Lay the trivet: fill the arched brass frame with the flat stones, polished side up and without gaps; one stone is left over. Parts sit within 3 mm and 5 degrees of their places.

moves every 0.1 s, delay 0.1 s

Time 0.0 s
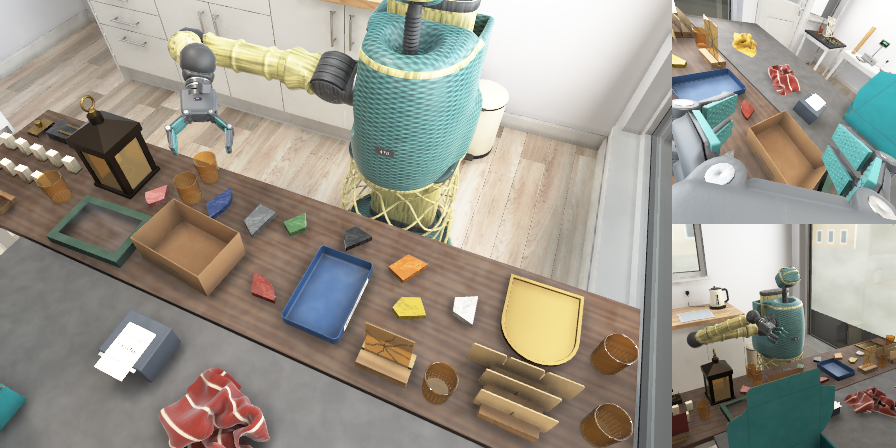C552 R414677445508547412402489485112e372698599

hold
R501498500
R501492500e500492500
R500485500e500484500
R501478500e500478500
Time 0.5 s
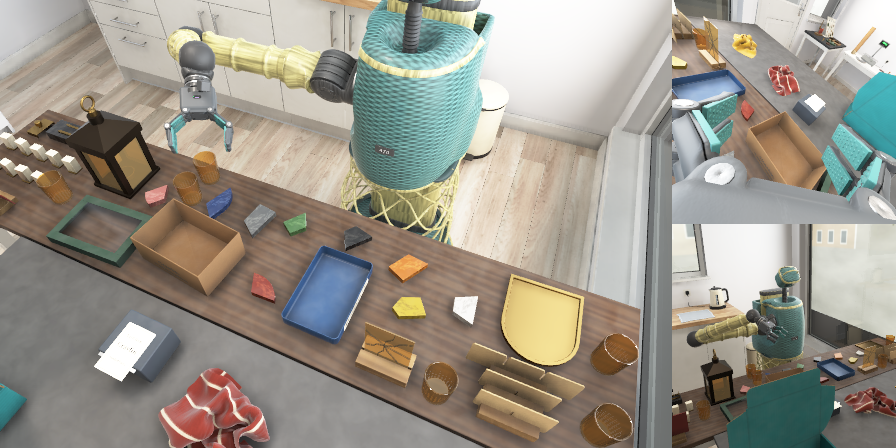C552 R414675445508547412402489485112e372697599

R501474500e500476499
R501472499e499474498
R501476499e500477499
R501480500e500480500
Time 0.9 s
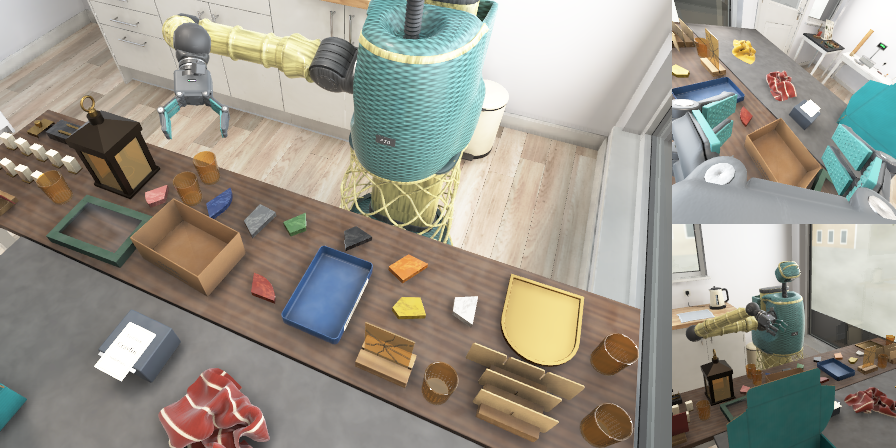C552 R414663445508547412402489485112e372686599

R500480500e500481500
R500481500e500482500
R501482500e500482500
R501481500e500481500
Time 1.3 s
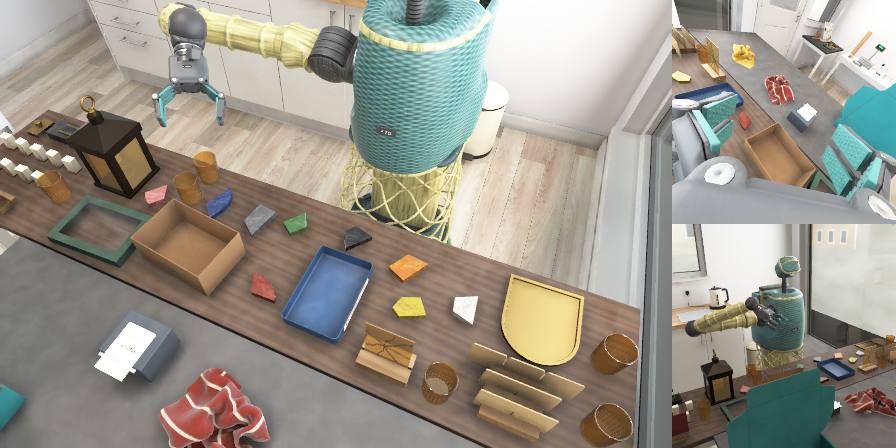C552 R414655445508547412402489485112e372678599

R501481500e500480500
R501485500e500482501
R501490500e501488501
hold
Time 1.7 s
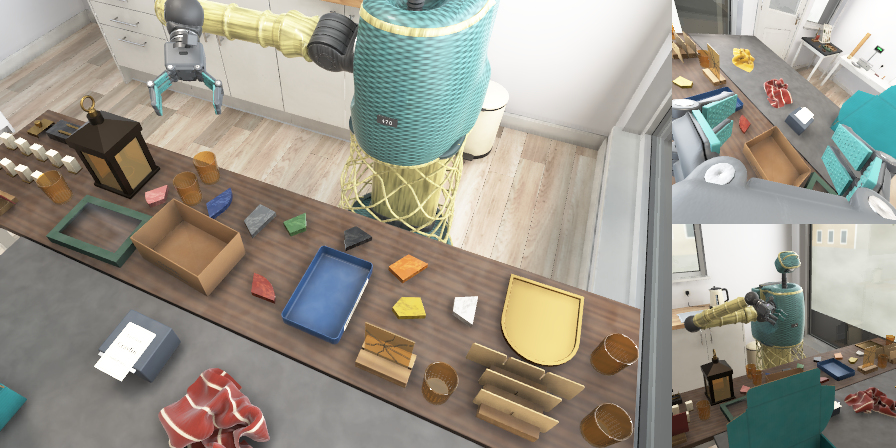C552 R414648445508547412402489485112e372669599

hold
R500499499
hold
hold
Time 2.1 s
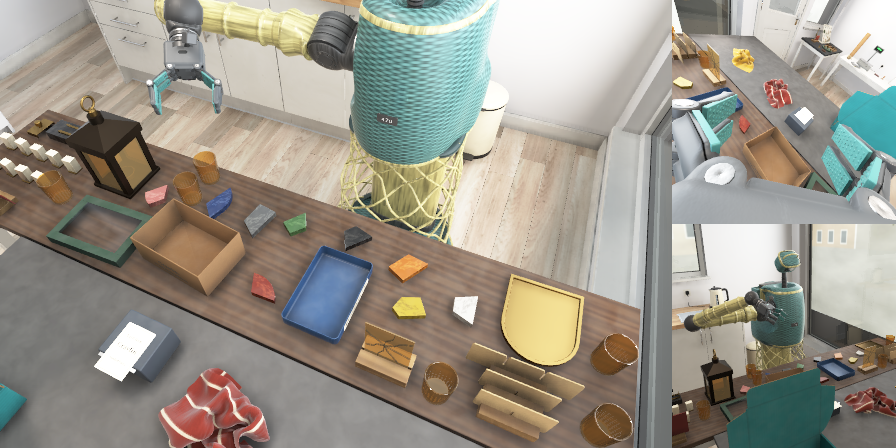C552 R414647445508547412402489485112e372668599

B500500497
B500500487
B500500471
R500499502 B500500456
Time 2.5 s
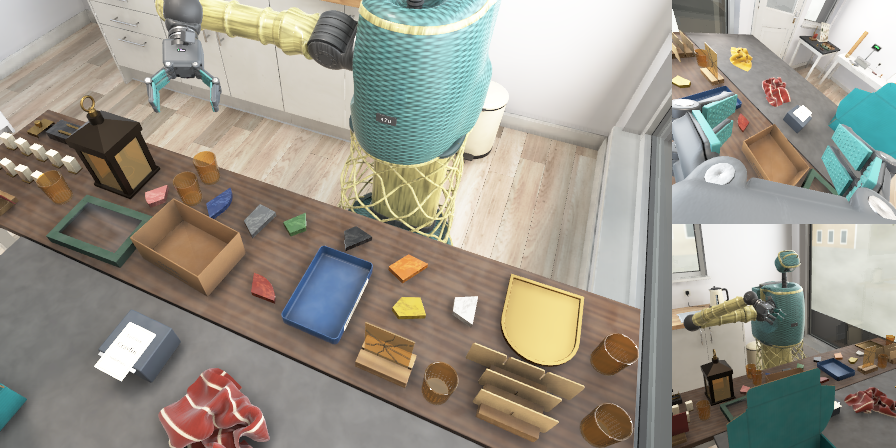C552 R412647448506547412401489488112e373668602

R500499503 B500500445
B500500436
B500500431
R501499501 B500500432
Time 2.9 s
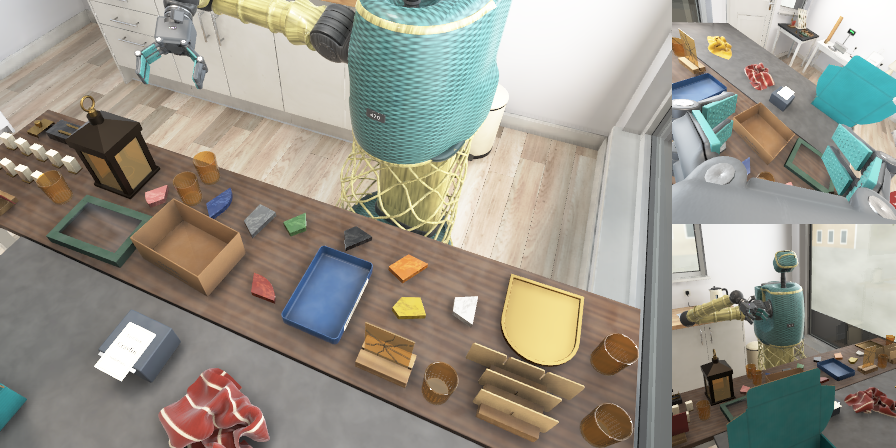C552 R397647475490547412401489505112e385669630

B500500436
B500500443
R501500498 B500500454
B500500469
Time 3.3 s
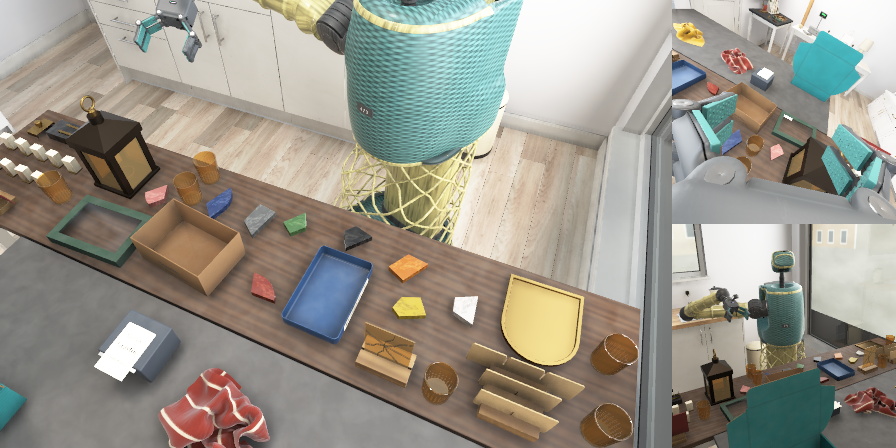C552 R387647505474547416403489523112e405669661

R500500497 B500500485
R500500496 B495500496
B482500500
B468500501
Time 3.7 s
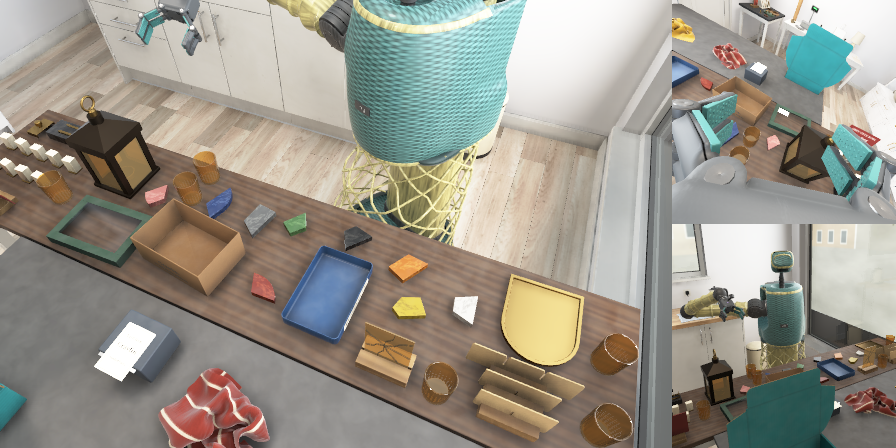C552 R386648512471548417404490527112e413668670

B457500501
B449500500
B444500500
B445500500
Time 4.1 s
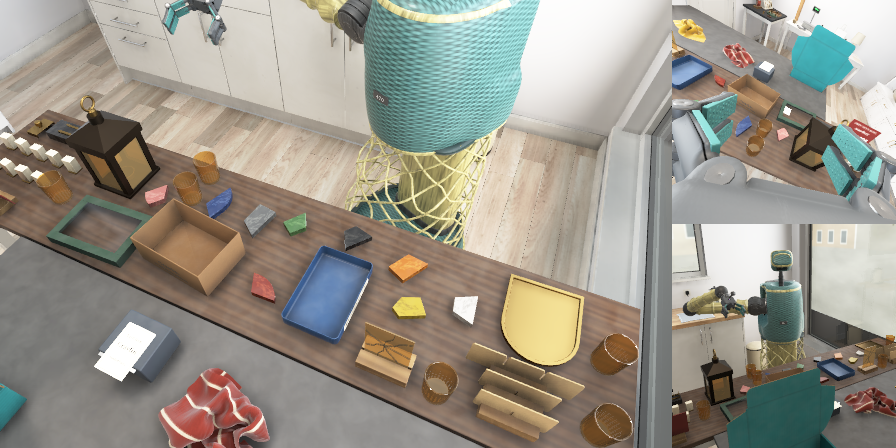C552 R402648525471547417404489528112e427668682

B452500500
B462500500
B475500500
B490500501
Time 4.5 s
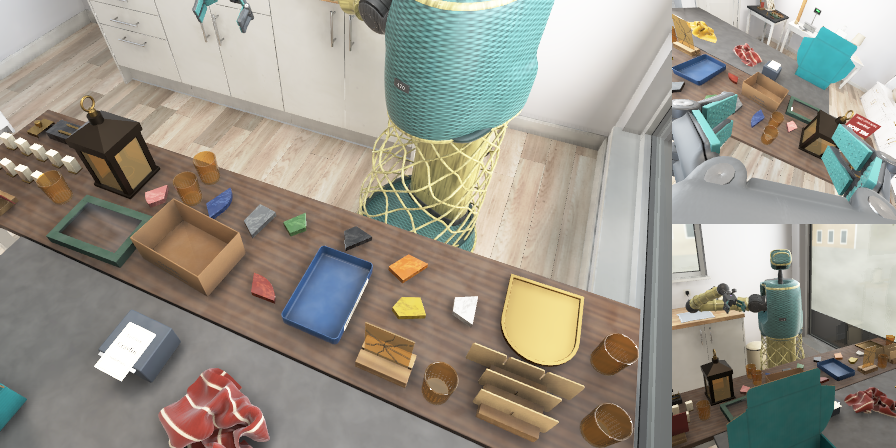C552 R417647538471547417405489528112e442668695

B498500507
B500500519
B501500533
R502499498 B501500545
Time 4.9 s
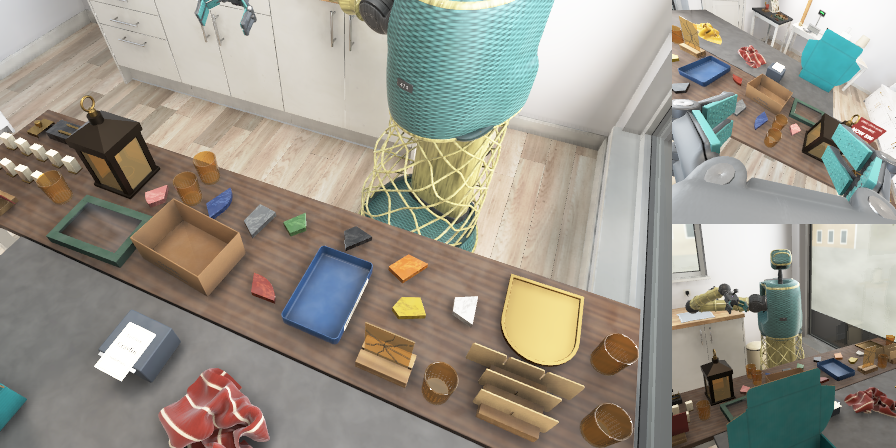C552 R419647532474547416403489524112e441668693

B500500556
B500500564
R501499499 B500500569
B500500573
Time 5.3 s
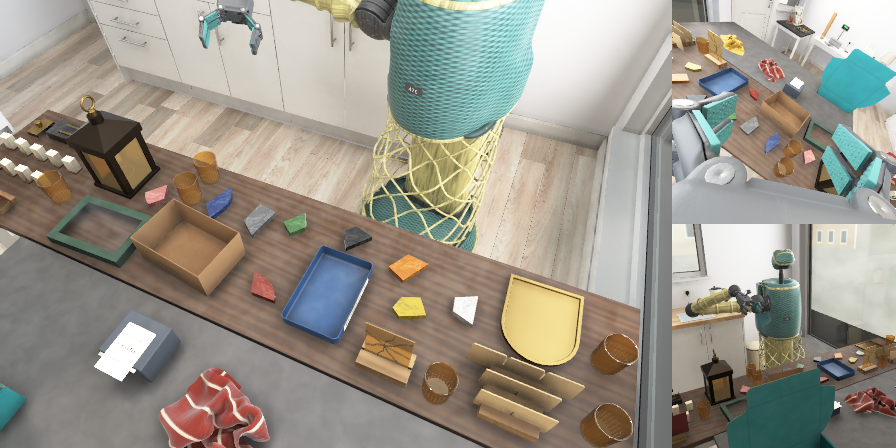C552 R429647503489547412401489506112e423668668

B501500574
B501500573
B500500569
B500500562
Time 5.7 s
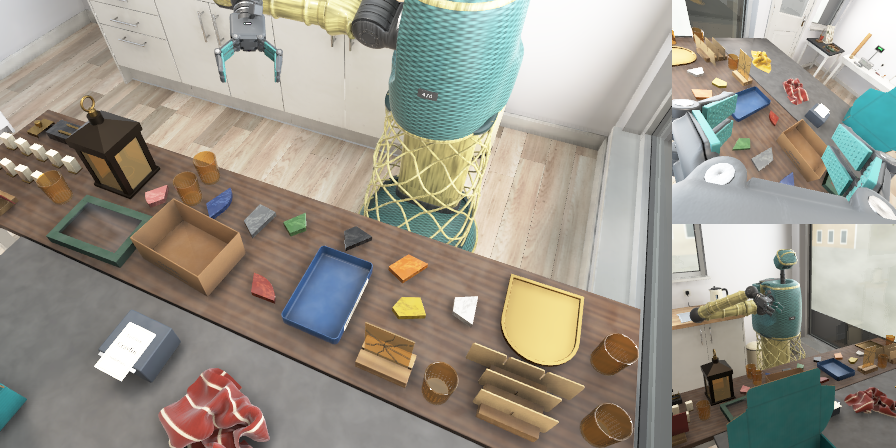C552 R447648470509547412402489484112e405668629

B500500554
B500500544
B500500532
R500499502 B500500519
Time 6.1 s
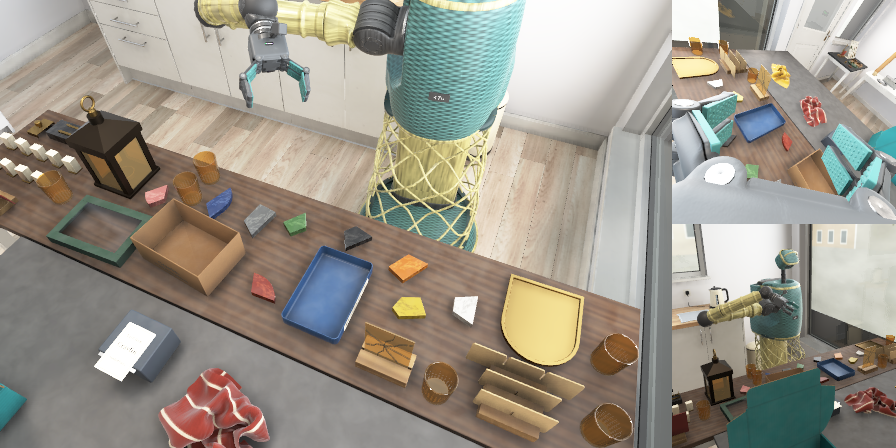C552 R465647450523547415406489469112e398668599

hold
R500499502
hold
hold
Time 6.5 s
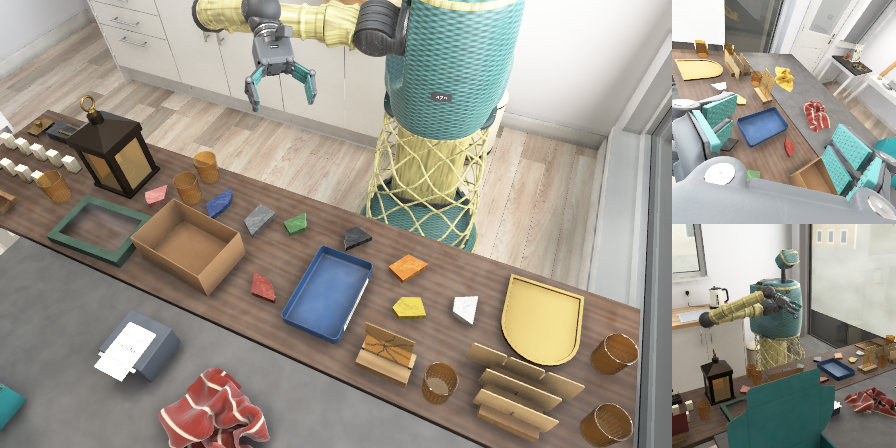C552 R467647449524547415406489467112e397668593

hold
hold
R499504500502501499468
R496510499504503498500
R492519498508505497500
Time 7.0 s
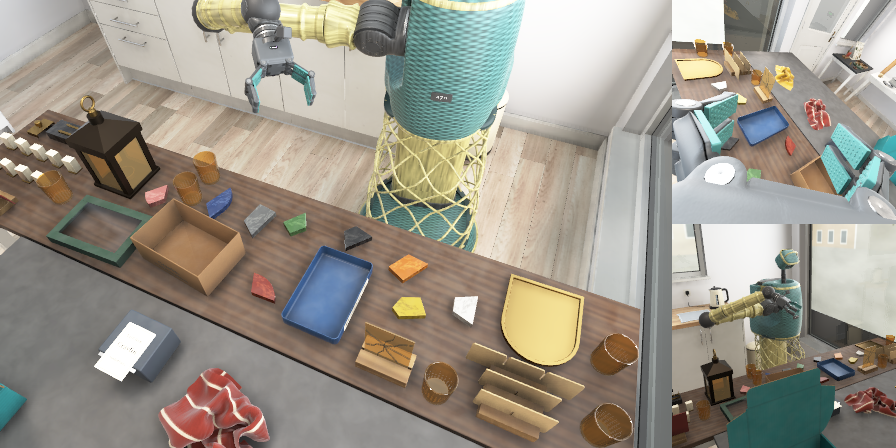C552 R466649449524549416406491468104e397668593

R488529498511507496500
R483540497515511495500
R479548496518514494500
R478552496519516494500
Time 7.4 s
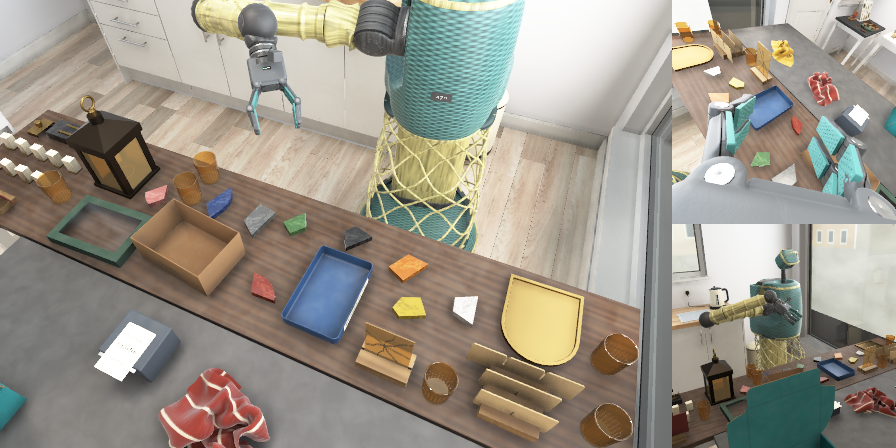C552 R460663447517563424402502480080e397668592

R477555496519518494500
R478555496519519495500
R478555496518519497500
R478555496516520499500
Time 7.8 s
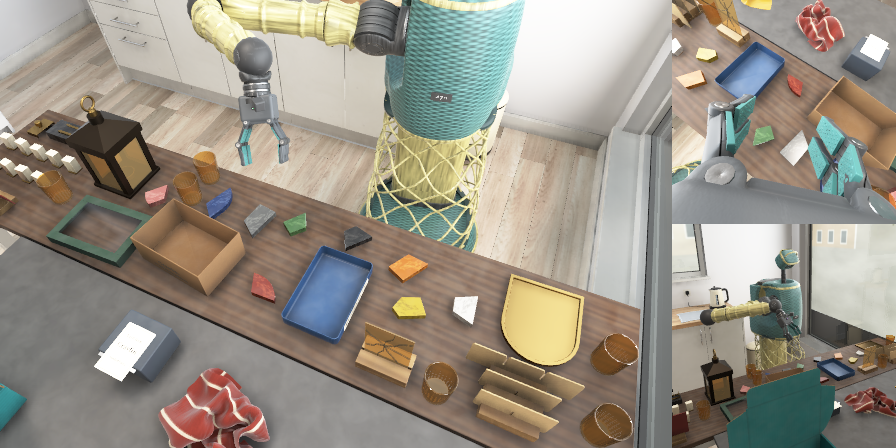C552 R450688445505581442401512510080e396662587

R478554497515520500500
R479553497514520500500e499479472
R481550496513519501500e499481469
R485543497510515502500
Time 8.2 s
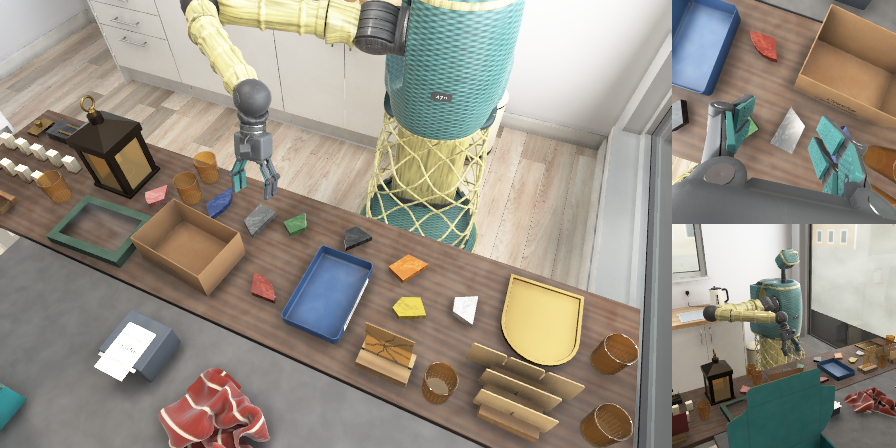C552 R440713444490592462409507541080e396653577

R489534498507511502500
R494523500504507501500
R498516500502503501500
R500510500
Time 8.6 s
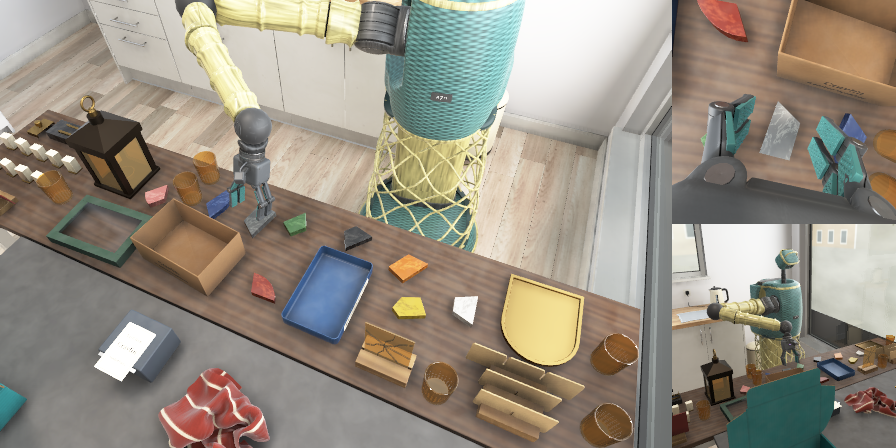C552 R435727443484595473416501555080e396648567

R500506500
R500503500500501500500
R500502500
hold
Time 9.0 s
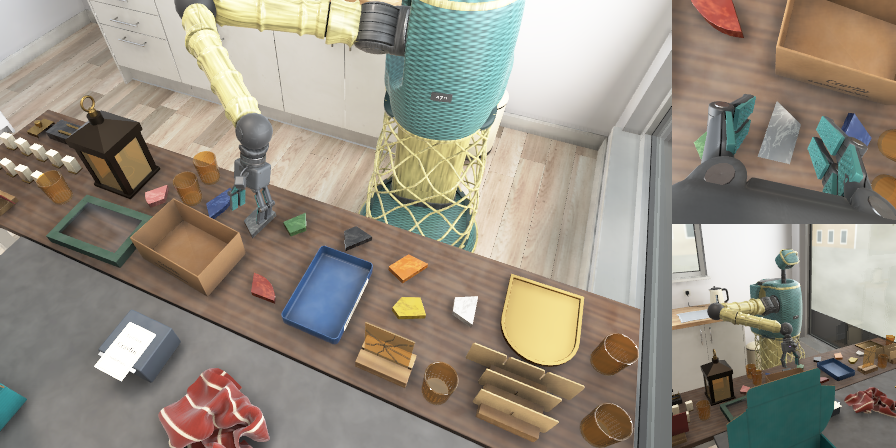C552 R435729443483595474417500555080e396648565

hold
R501499500
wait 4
R501499500
hold
hold
hold
R501505501500500500487
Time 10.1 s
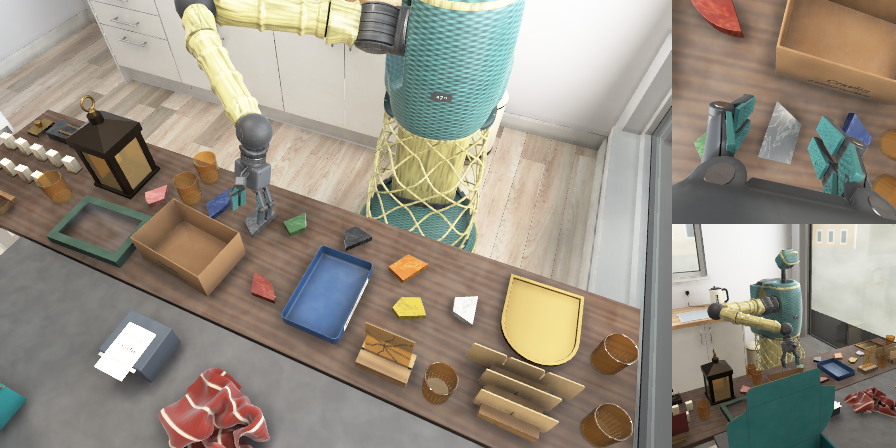C552 R435729443483595474417500555080e396648565

R501512503500499500500
R500518506
R499521507
R499518505
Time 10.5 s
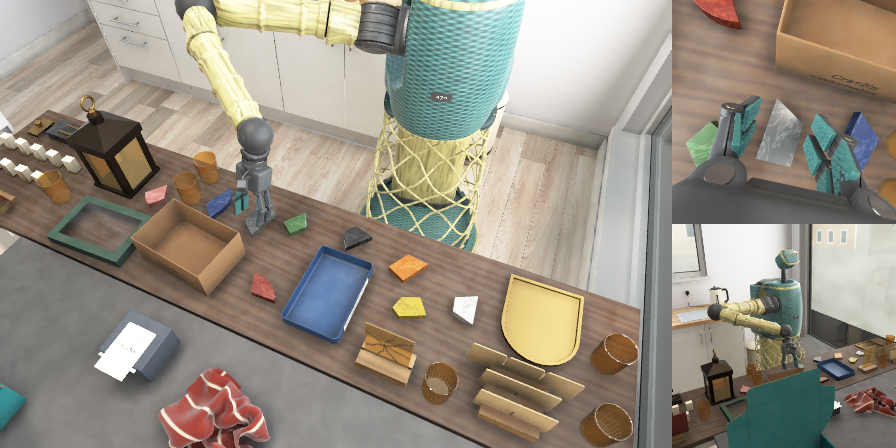C552 R435734444483595474416500555067e396650566

R500513502
R501508501
R501504500
hold
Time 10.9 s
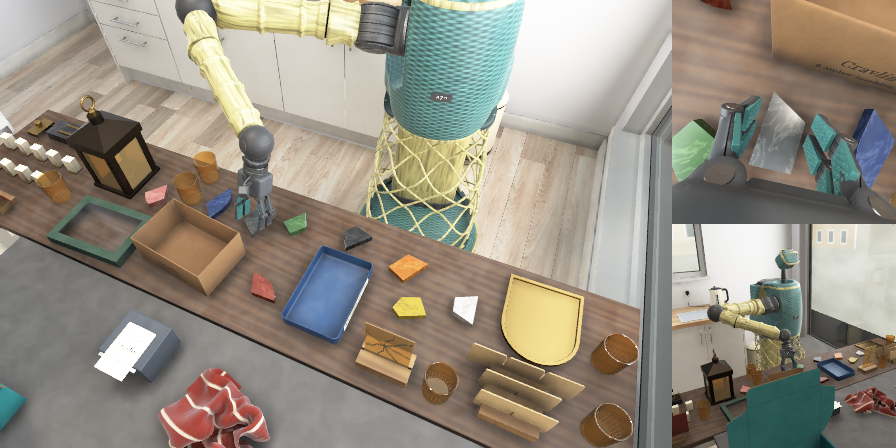C552 R434741446483595474416500555067e396651566

hold
R501500500500500500460
R501500500500500500460
R501499500500500500460
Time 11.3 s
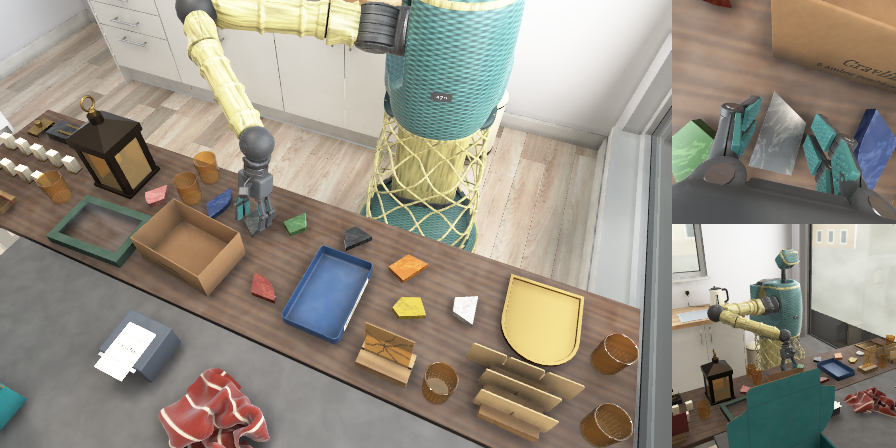C552 R435741446483595474416500555063e396651565

R501499500500500500460
R501499500500500500490
R501499500500500500490
R500499500500500500490
hold
hold
R501499500
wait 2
R501493500
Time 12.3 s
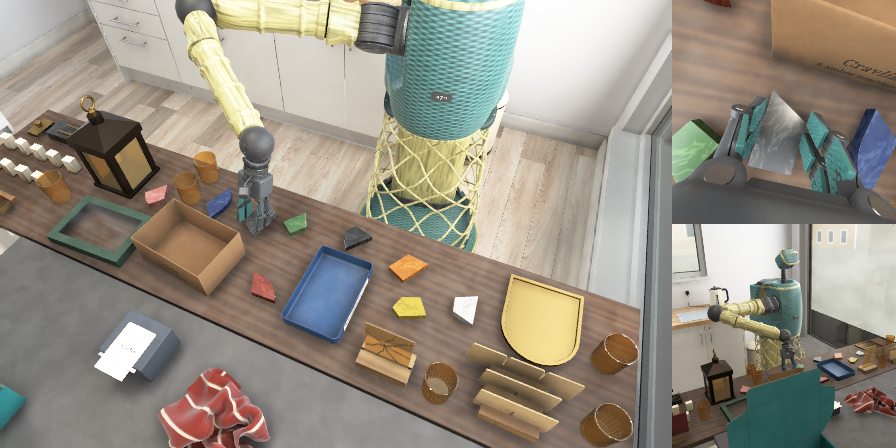C552 R434741446483595474416500555055e396651565

R502485499
R508478497
R516474495500499500500
R530478489
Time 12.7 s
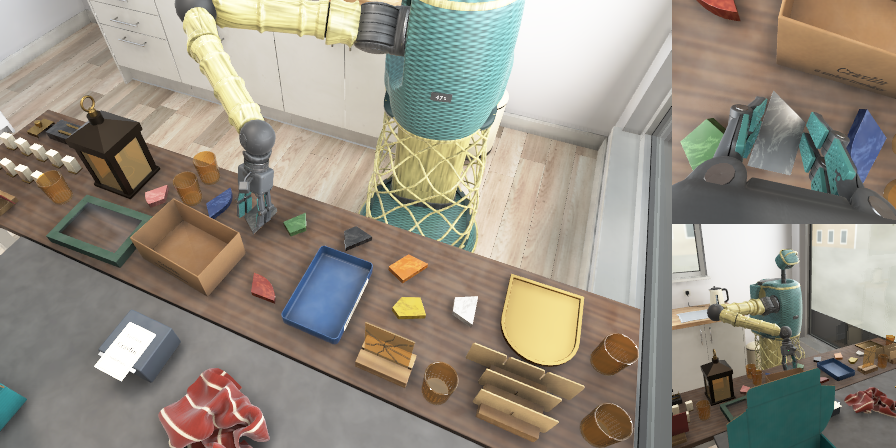C552 R437735445483595474416500555055e396650566

R542484484500499500500e507474462
R551487480e510472452
R556488479500498500500
R557489478
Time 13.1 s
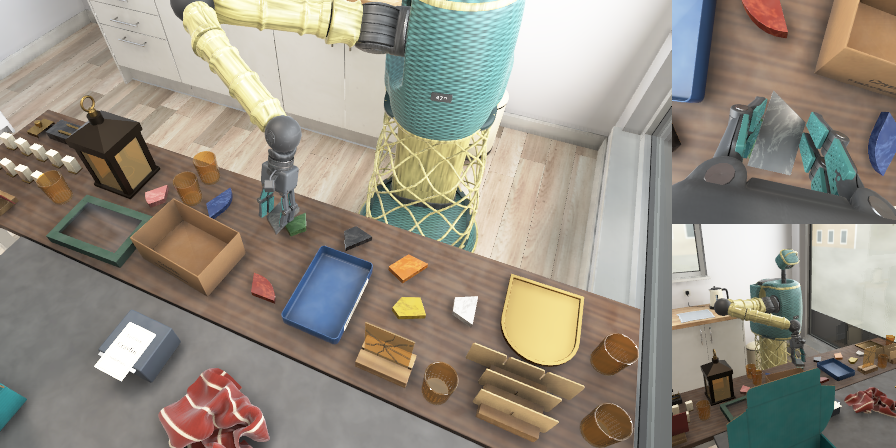C552 R456728438483595474415500553055e399639551

R557490478500498500500
R558490477500498499500
R558491478500498499500e527479445
R557492478500498500500e529483446
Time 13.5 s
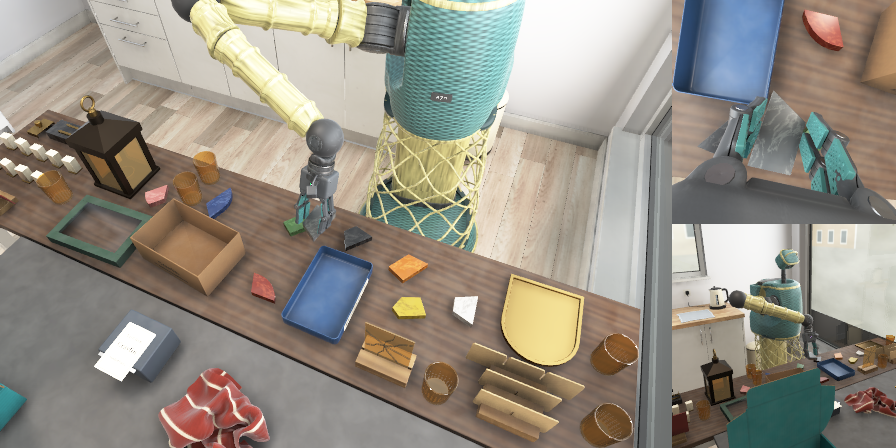C552 R482724428484595473414500551055e410625526

R557493477500498500500
R558494477500498499500
R558495477500498499500
R557496477
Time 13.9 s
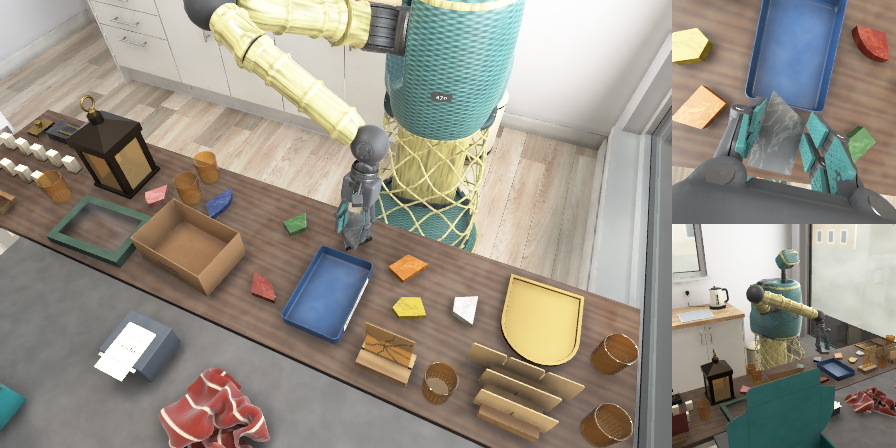C552 R508721419485595473413499549055e425618502

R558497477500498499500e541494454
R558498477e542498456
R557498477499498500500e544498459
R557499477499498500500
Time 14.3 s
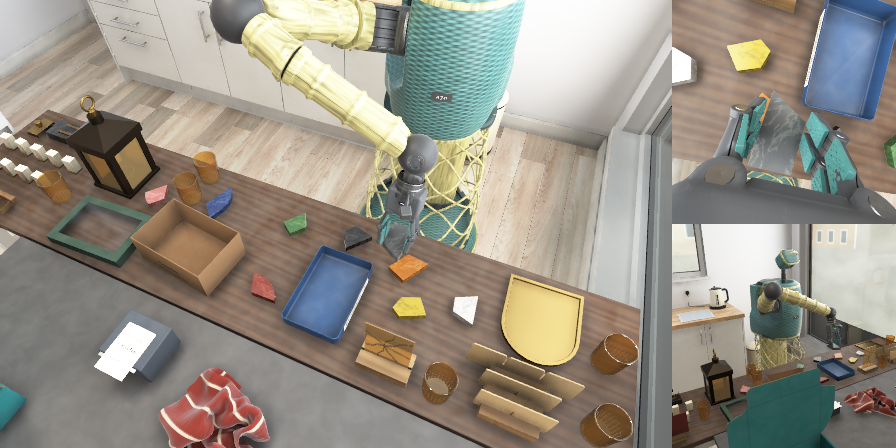C552 R533721409485595473412500547055e444614481

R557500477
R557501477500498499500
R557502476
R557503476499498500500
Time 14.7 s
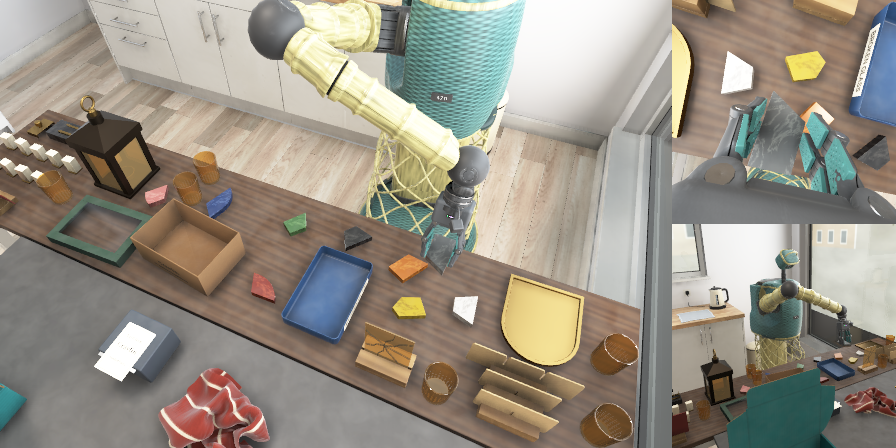C552 R559721400486595473410500544055e466614465

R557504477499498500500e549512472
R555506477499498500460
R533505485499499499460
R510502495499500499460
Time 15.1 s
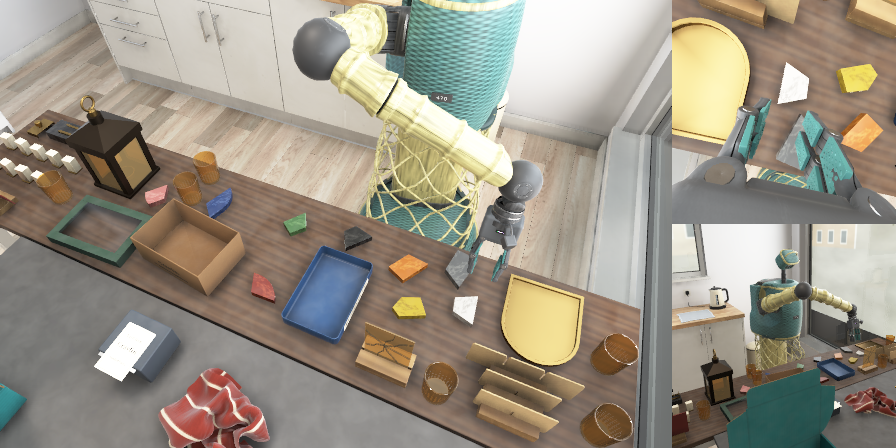C552 R584724391486595472409499542042e489619453

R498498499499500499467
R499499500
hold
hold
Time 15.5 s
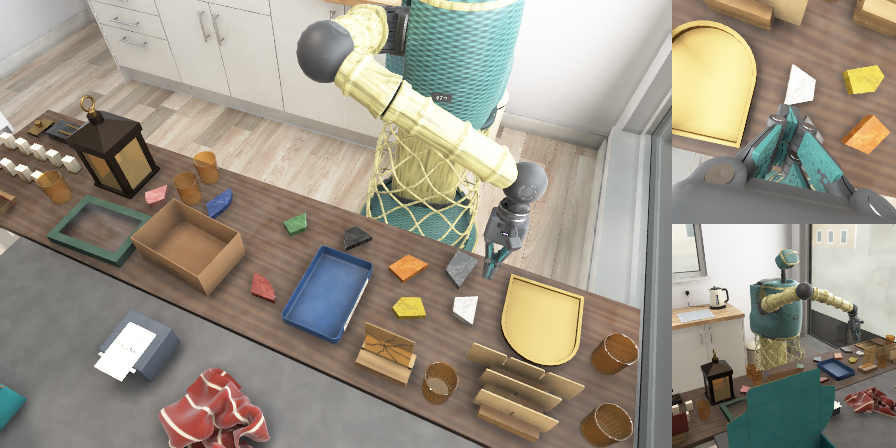C552 R585724391487595472409500542000e491620452

R498499500
R500500500500500500540
R499502502500501500540
R496504506500502500540
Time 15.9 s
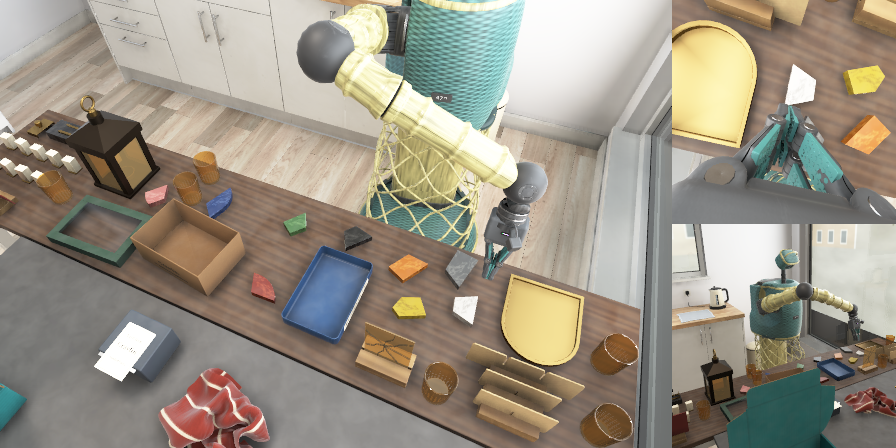C552 R585724391487595472409500542008e491620452

R489507512500504500540
R483512518499507500539
R481515519499508501500
R483515518500507501500
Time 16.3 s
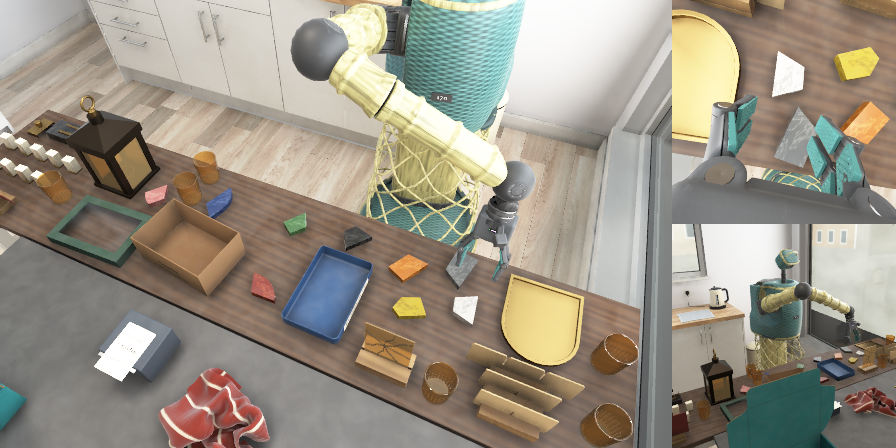C552 R579728396485595472413501550080e488619453

R488513514500505500500
R492509509500504500500
R494505505
R497503503500501501500
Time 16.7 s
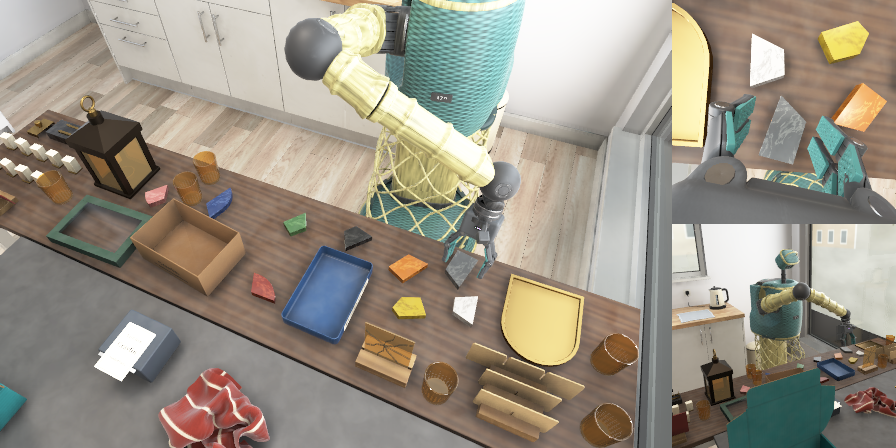C552 R574733402483595473417501556080e485620454

R499502502
R500501502500501500500
hold
R499500500
